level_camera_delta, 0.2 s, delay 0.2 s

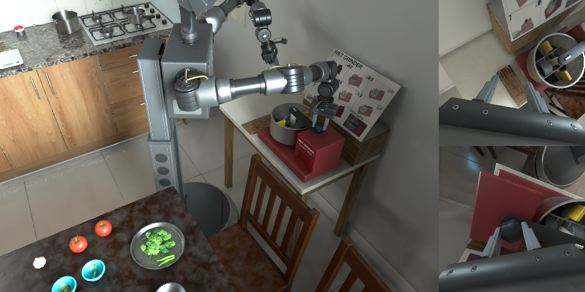R 454 1062 1303, 0 100 0, -88 0 47, 40. L 294 990 1677, 41 91 -12, -27 0 -96, 56. Base. Camera 1314, -1 67 74, 100 1 0

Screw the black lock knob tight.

R500500499500581500490 L500500500 B500500500
